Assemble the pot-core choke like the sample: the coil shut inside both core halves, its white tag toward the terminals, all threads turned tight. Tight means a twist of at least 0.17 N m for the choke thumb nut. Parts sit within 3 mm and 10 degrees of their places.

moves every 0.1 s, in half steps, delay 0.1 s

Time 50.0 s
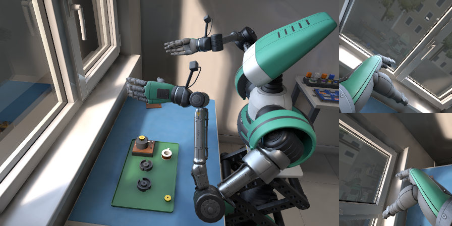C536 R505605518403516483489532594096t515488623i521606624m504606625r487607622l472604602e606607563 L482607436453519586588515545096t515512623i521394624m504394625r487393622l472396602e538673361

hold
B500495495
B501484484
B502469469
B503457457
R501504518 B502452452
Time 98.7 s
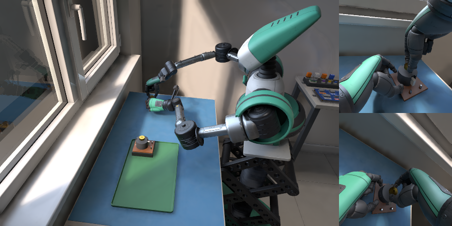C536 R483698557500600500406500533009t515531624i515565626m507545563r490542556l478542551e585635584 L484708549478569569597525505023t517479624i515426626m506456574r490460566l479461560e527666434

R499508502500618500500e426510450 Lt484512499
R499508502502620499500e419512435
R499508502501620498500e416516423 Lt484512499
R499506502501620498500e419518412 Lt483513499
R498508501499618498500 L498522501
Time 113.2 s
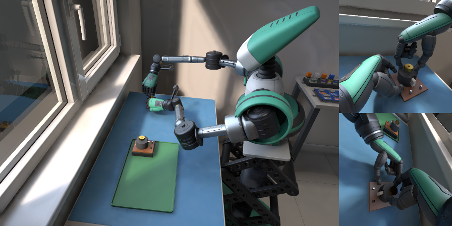C536 R483700558500600502461502408017t515524624i515570625m506543573r490540565l479539559e571643573 L484708549478569569597525505025t516480624i515426626m506456574r490460566l479461560e527666434

Lt485512499
R497502503500502500500t500505500i500495500e503492503
R497502503500506500500t500511500i501489500
R499500502500512500500t500504500i500495500
R499502502498520501500t500503499i500496499m500500499r500500499l500500499
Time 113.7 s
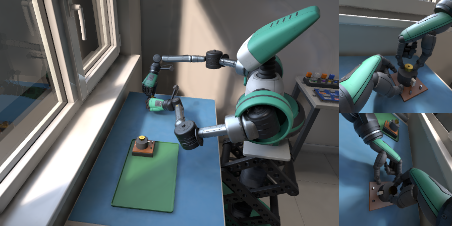C536 R483700558500600502457502410010t515530625i515566626m506544574r490540566l479539559e572642574 L484708549478569569597525505024t516480624i515426626m506456574r490460566l479461560e527666434

R499504504500542500500t501506498i501492497m500500497r500500497l500500498
R499504504500572500500t501509497i501491497l501500497
R501502504501590502500m500500497r500500497
R501502502499590502500t502510497i502489497m500500497r500500497l501501497e553470536
R500502500499584502500t502509498m500500497
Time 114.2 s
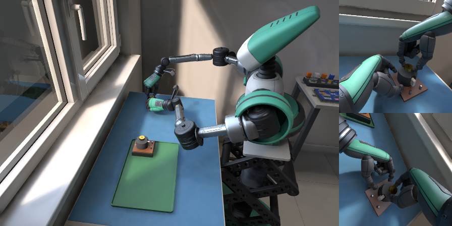C536 R483700558500600502417501444008t514531623i515565625m506544571r490540562l479539556e582640581 L484708549478569569597525505024t516480624i515426626m506456574r490460566l479461560e527666434

R498502501498580501500m500500497r500500497l500500498
R498502499500582500500i501489497m500500497r500501497l500500498
R498502499501584502500
R498502499501588502500t504510497m500500497r500501498l500501498
R496502499500602500500
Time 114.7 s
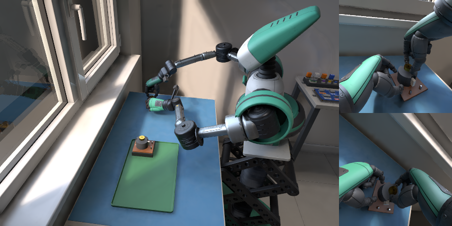C536 R483700558500600501401500514009t514530624i516564625m506544567r490541558l479540553e587635584 L484708549478569569597525505024t516480624i515426626m506456574r490460566l479461560e527666434

R496502499500616500500t504511497i501491497m500500497r499501498
R494502500501622502500
R494502500502624501500i501492498m500501498l500501499
R494502502502626499500e411514416
R494502502502624499500
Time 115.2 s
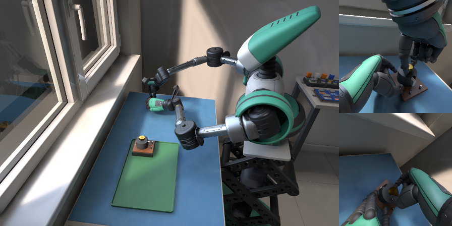C536 R483700558499600500472500596010t512529624i515562625m506545563r490542556l478541551e568639570 L484708549478569569597525505024t516480624i515426626m506456574r490460566l479461560e527666434

R494502502502618499500t507512497i501493498r500501499
R494502502502612499500 Lt486513499
R495502504502580499500 L500522500
R497504503502538499500
hold
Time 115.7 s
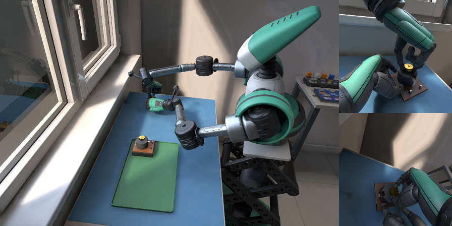C536 R483700558499600502546499589010t512529624i515564625m506545562r490543556l478542551e555642551 L484708549478569569597525505024t517480624i515426626m506456574r490460566l479461560e527666434

Rt509512497
R497504503
hold
hold
hold
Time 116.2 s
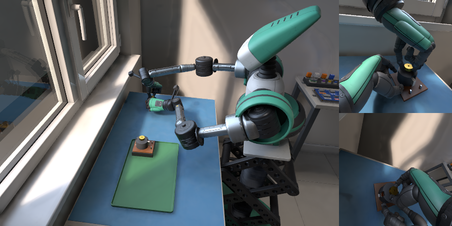C536 R483700557499600502547499588010t515529624i515564625m506545562r490543556l478542551e554642550 L484708549478569569597525505024t517480624i515426626m506456574r490460566l479461560e527666434

hold
R494502506499496498500t503506499i501496499 Lt485514500
R494502508499486498500t499500500i500499500
R494502508499450498500t500499500i500501500
R494502506499412498500t501499500i500502500 Lt485515499
R499502504499392498500t501499500i500503500e563486596
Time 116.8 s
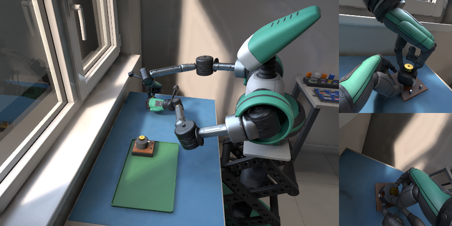C536 R482700558500600502533498594012t513528624i515565625m506545562r490543556l478542551e556642554 L484708549478569569597525505024t517480625i515426626m506456574r490460566l479461560e527666434

R501502502499390498500t501499500
R501502502499388498500
R499502502499388498500e577484573 L501522502
R499502502499388498500t499500499 Lt485515498
R499502502499388498500
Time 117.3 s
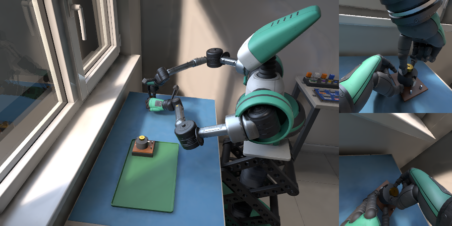C536 R483700558500600502440498580016t515525624i515568625m506545562r490543556l478542551e574639576 L484707549478569569597525505024t517480625i515426626m506456574r490460566l479461560e527666434

R499502502498390499500e560490538
R499500502498392499500m500500501r500500501
R497500503498402501500t500500501m500499503r500499502l500499501e526488515
R495500504498414501500i500501500m500499504r500498502l500499502
R495500504498420501500t501500501m500499505r500498503l501498503
